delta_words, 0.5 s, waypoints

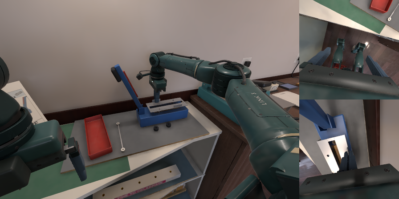R 36 342 581, 0 100 1, -30 -2 95, 2. L -183 248 113, 0 100 0, 87 0 49, 110. Base. Camera 450, 0 51 86, 100 0 0

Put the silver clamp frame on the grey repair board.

R right 94 up 9 near 108 ccw 1 close 2 L right 0 B500500500
